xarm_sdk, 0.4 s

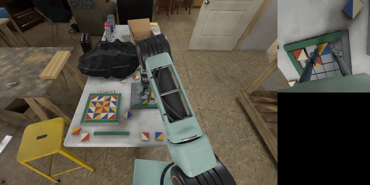R 561 147 40, 0 0 -100, -10 99 0, 47. Base. Camera -3 142 800, 64 6 -77, 9 -100 0
arm.set_servo_cartesian([560.9, 146.9, 39.9, -179.8, -0.2, -174.1])
arm.set_gripper_position(291)
base.move(0.0, 0.0, 0.0)

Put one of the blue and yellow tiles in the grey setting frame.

arm.set_servo_cartesian([561.0, 145.9, 36.9, -179.8, 0.0, -174.4])
arm.set_gripper_position(383)
base.move(-0.1, 0.0, 0.0)
